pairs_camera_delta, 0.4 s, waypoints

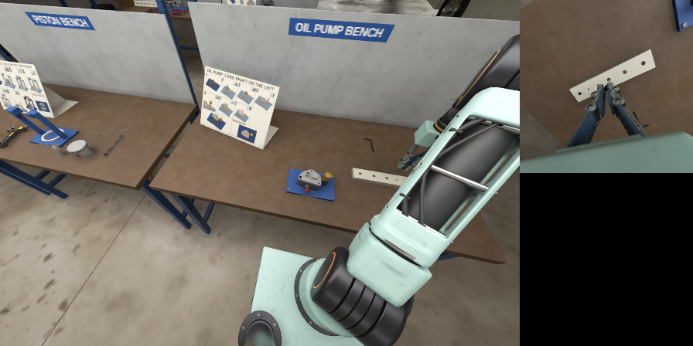R 574 -32 684, 1 57 82, -91 -33 25, 8. Base. Camera 672, 0 -58 -82

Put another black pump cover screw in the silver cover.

position x=-87 y=-10 z=-6 rotation rx=-0.8 ry=-26.9 rz=-37.0 grip=-7
